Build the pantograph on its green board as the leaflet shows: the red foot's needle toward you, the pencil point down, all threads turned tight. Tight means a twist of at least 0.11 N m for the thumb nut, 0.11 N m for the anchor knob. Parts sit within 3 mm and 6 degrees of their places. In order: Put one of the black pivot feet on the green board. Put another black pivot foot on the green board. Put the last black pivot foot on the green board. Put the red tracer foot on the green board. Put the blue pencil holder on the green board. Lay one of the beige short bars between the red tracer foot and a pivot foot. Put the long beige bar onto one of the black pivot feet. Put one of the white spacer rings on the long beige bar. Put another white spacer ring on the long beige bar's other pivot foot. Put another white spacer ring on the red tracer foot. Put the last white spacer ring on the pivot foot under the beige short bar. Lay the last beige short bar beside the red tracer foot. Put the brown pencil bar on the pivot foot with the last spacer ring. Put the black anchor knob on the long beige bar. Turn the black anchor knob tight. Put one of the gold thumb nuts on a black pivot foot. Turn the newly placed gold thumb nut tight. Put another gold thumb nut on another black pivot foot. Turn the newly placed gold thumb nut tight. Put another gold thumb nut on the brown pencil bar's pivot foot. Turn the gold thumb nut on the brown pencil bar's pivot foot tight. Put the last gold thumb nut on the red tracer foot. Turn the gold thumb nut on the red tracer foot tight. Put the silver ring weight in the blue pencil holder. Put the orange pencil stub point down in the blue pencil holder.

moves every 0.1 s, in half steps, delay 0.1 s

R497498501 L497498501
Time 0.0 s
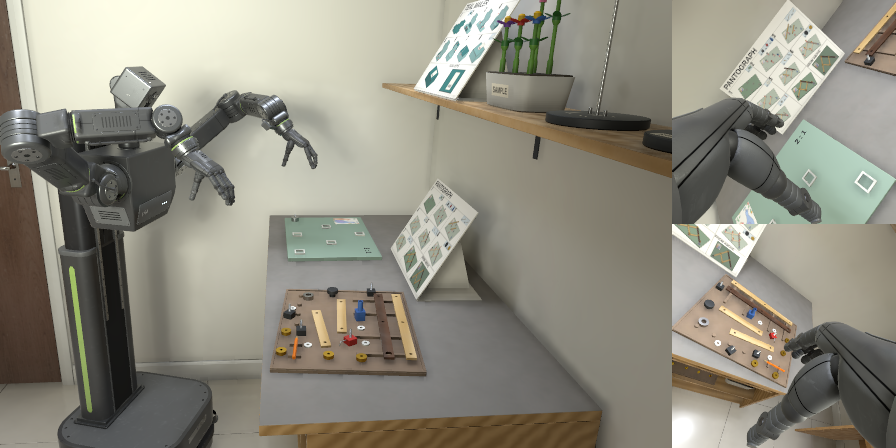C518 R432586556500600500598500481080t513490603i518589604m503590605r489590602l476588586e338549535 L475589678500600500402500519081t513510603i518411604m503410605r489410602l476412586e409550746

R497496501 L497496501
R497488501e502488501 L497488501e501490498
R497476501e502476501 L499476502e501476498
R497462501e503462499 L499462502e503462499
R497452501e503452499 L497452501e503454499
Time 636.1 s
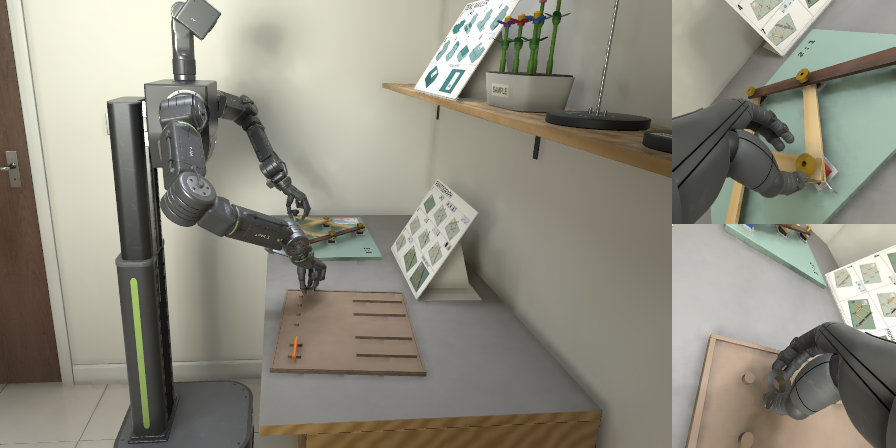C518 R489656589500600500550500587022t513521604i520555605m505557605r492534551l482533546e425580530 L472645720500600500400500506032t513483605i520439606m505439606r492466555l482467550e414555772

R497478501t501513497m500495499r500500498l500500498
Rt501514496i499493498m500494498r500501498
Rl500501498
Rt501515496i499491498m500492498r500501498
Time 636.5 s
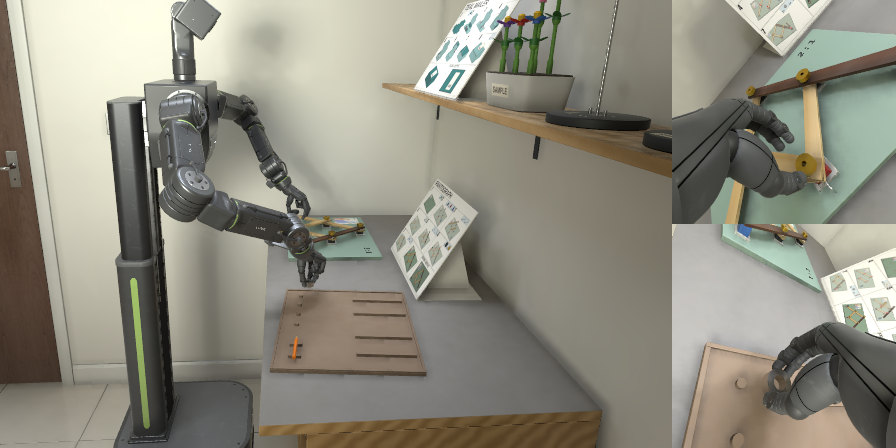C518 R489652589500600500550500587022t513521604i520555605m505557605r492534549l482533544e425576528 L472645720500600500400500506032t513483605i520439606m505439606r492466555l482467550e414555772

hold
Le486514501
Le470526503
Rr500501499l500501500 Le464534502
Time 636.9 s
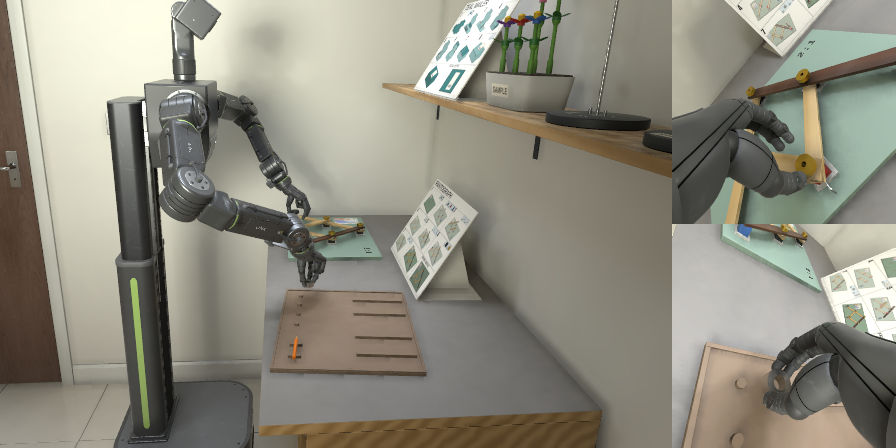C518 R489652588500600500550500587021t513521604i520554606m506556605r492535547l482534543e425576528 L472645720500600500400500506032t513483605i520439606m505439606r492466555l482467550e413556772

Le462536501
Le463534499
Le464534497
Le465534496
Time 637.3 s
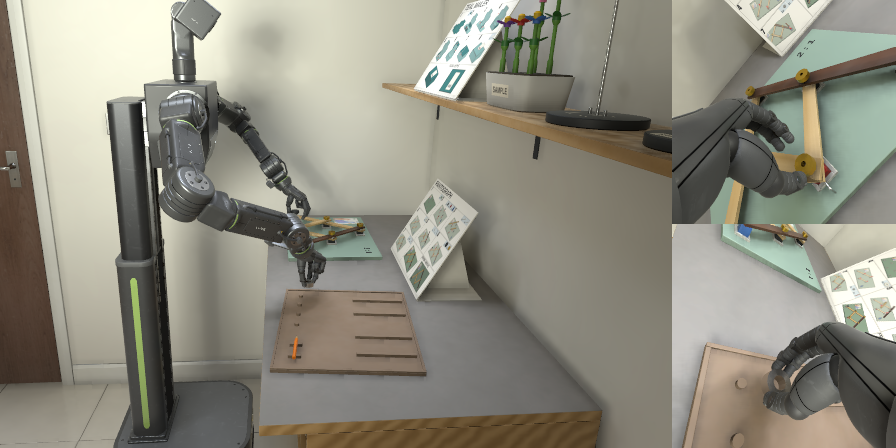C518 R489652588500600500550500587021t513521604i520554606m506556605r492536547l482535543e425576528 L471645720500600499400500506032t513483605i520439606m505439606r492466555l482467550e406562772

Le465536493
Le464538490
Le461542488
Le460546485
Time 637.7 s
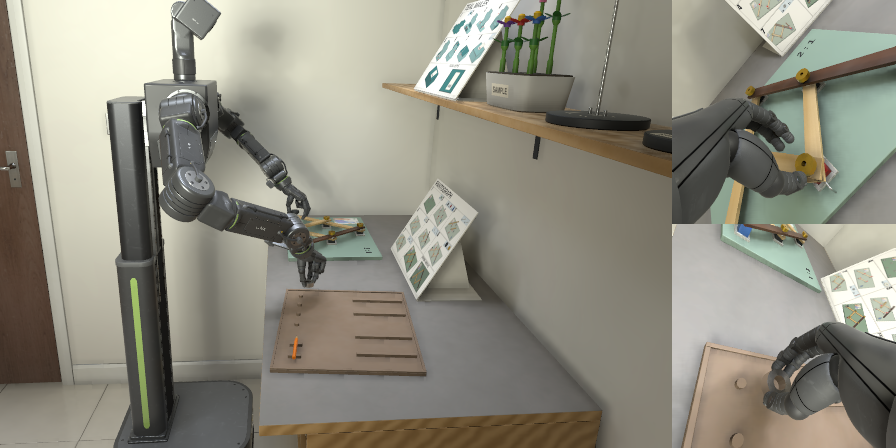C518 R489652589500600500550500587021t513521604i520554606m506556605r492536547l482535543e425576528 L472645720500600500400500506032t513483605i520439606m505439606r492466555l482467550e398570770

Le458550480
Le453556474
Le449564465
Le445572456
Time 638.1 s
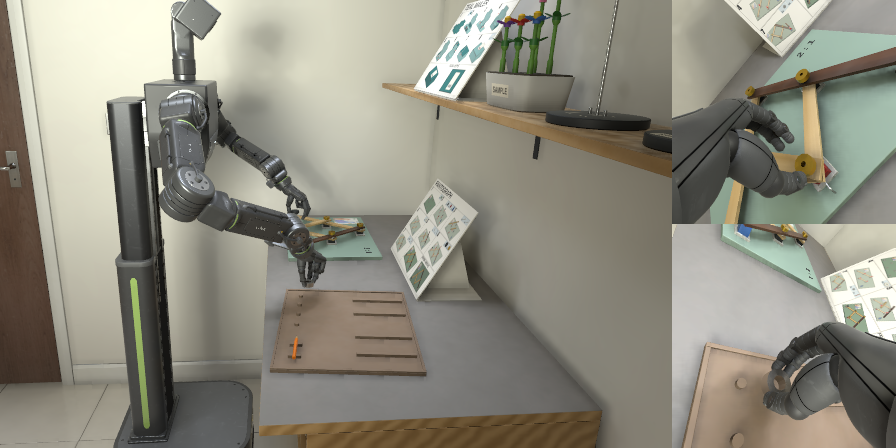C518 R489652588500600500550500587021t513521604i520554606m506556605r492536547l482535543e425576528 L471645720500600499400500507032t513483605i520439606m505439606r492466555l482467550e390580766

Le443578443
Le442584429
Le445588412
Le455582408
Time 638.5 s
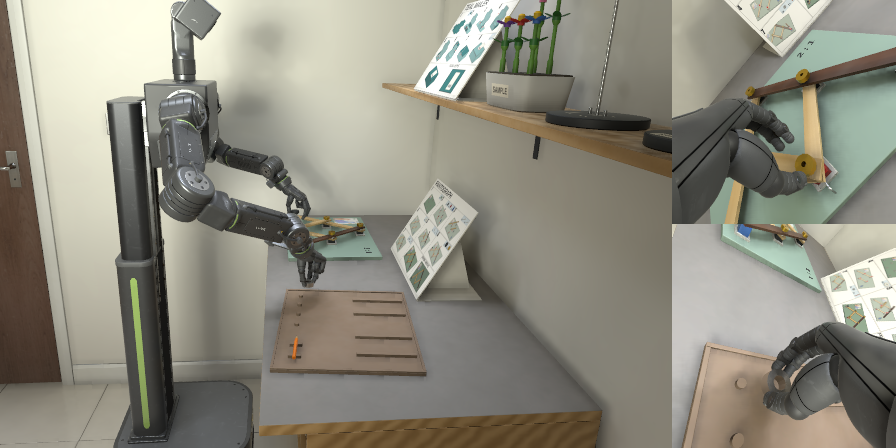C518 R489652589500600500550500587021t513521604i520554606m506556605r492536547l482535543e425576528 L471645720500600499400500506032t513483605i520439606m505439606r492466555l482467550e383590758

L497500501
hold
hold
Rt502515496m499492496
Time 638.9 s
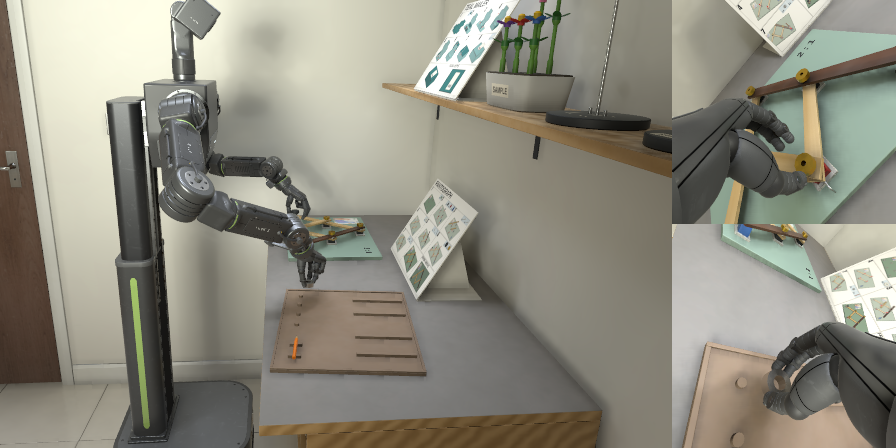C518 R489652588500600500549500587021t513521604i520554606m506556605r492536547l482535543e425576528 L471645720500600499400500506032t513483605i520439606m505439606r492466555l482467550e377600746

hold
hold
L493486512500496500500e493498500
L485468533500490500500
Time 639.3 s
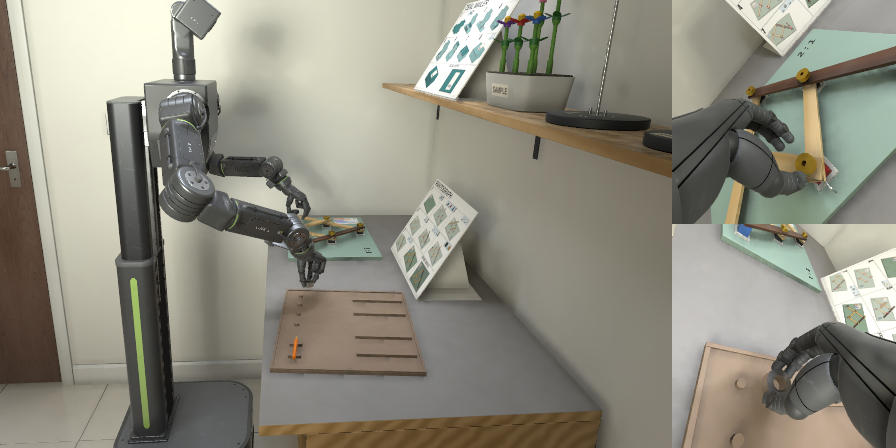C518 R489652588500600500549500587021t514521604i520554606m505556604r492536547l482535543e425576528 L471645720500600500400500506032t513483605i520439606m505439606r492466555l482467550e377600746

L473452565500480500500
L459444597500470500500
L445442616500462500500
L434440623500460500500
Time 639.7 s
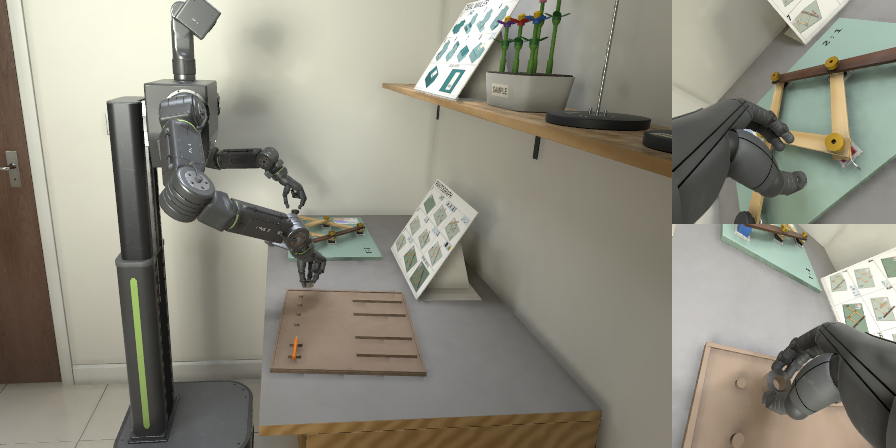C518 R489652588500600500549500587021t514521604i520554606m505556604r492536547l482535543e425576528 L466636732500600499400500493032t513483605i520439606m505439606r492466555l482467550e371596750

L424440620502460501500
L415440612502460501500
Rt500515496m500493498 L404440606502458501500
L397440599502458501500
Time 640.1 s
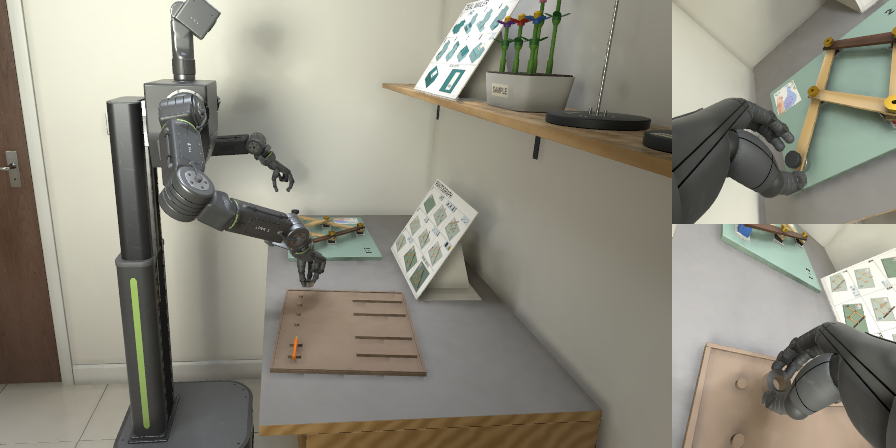C518 R489652589500600500549500587021t514521604i520554606m505556604r492536547l482535543e425576528 L453626753501600499405500469032t513483605i520439606m505439606r492466555l482467550e357586750

L390442591502458501500
L388444582502460501500
L396450569502464501500
L415460552502472501500e461506444
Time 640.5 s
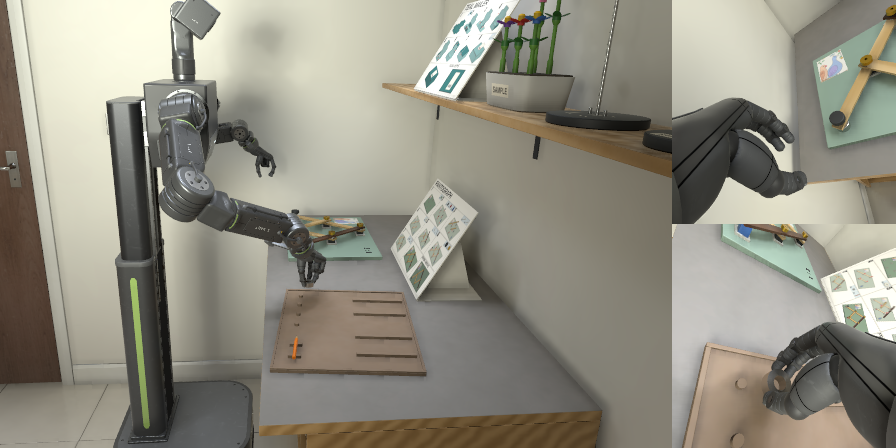C518 R489652589500600500549500587021t513521604i520554606m505556605r492536547l482535543e425577528 L434615769501600499416500446032t513483605i520439606m505439606r492466555l482467550e342581741

L443474533502482501500e484522456
L471488518502490501500
hold
hold
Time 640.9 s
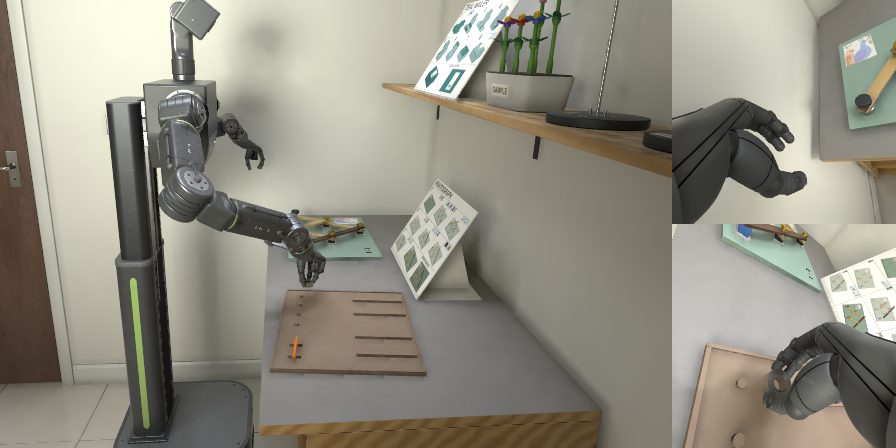C518 R489652588500600500550500587021t513521604i520554606m505556605r492536547l482535543e425577528 L424611774501600500422501437032t513483605i520439606m505439606r492466555l482467550e337583733

hold
R499496506500498500500 L498500499
R496486530500492500500
R493478563500484500500
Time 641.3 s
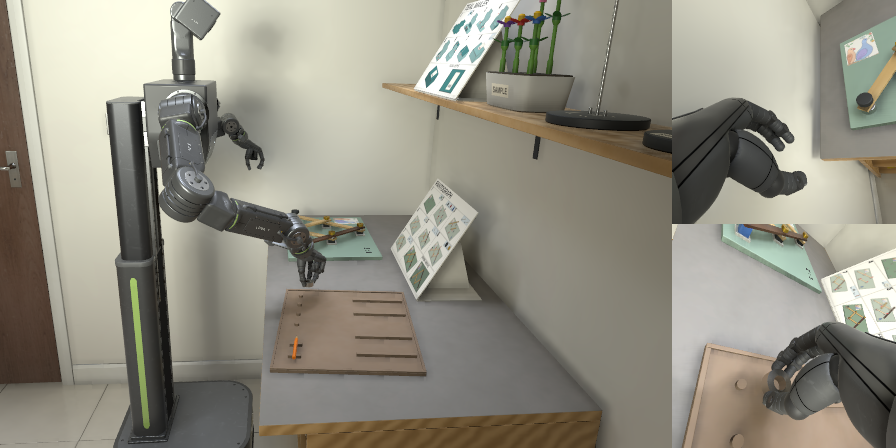C518 R489651589500600500549500587021t513521604i520554606m505556605r492536547l482535543e425577528 L424611774500600500422501437032t513483605i520439606m505439606r492466555l482467550e337583733

R489474605500472500500
R486476641500464500500
R484478660500460500500
R485478666500460500500
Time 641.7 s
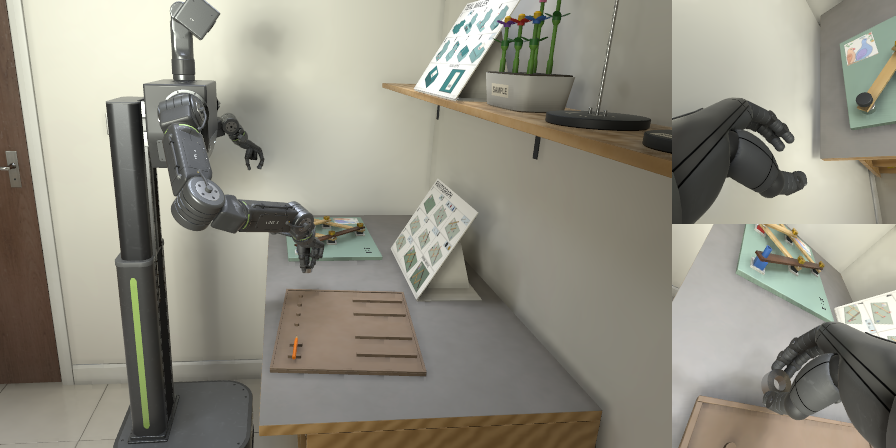C518 R487648608500600500533500594021t513521604i520554606m505556605r492536547l482535543e430583533 L424611774500600500422501437032t513483605i520439606m505439606r492466555l482467550e337583733

R484478667502460501500
R483478665502462501500
R482480664502466501500t499514496
R482478664501468498500
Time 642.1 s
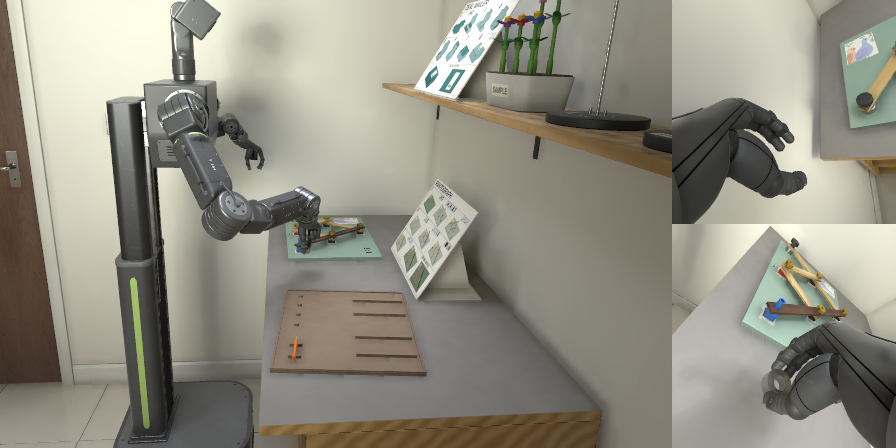C518 R484644638499600500509500600021t513521604i520554606m505556605r492536547l482535543e442595551 L424611774500600500422501437032t513483605i520439606m505439606r492466555l482467550e337583733

R482478664501472498500
R483482657503476499500
R486506625502482501500
R489530584502488501500t502515496
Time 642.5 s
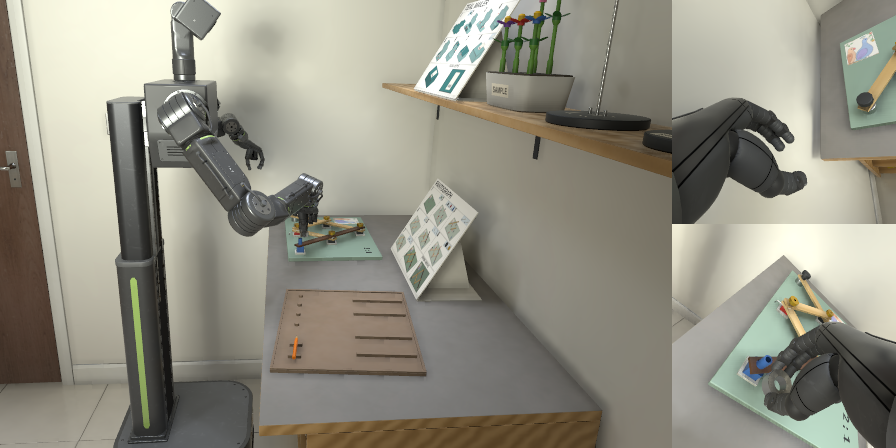C518 R480642670499600500491500600021t511521604i520554605m505556605r492536547l482535543e454601580 L424611775500600500422500437032t513483605i520439606m505439606r492466555l482467550e337583733

R493532540501494498500
R496518511
hold
hold
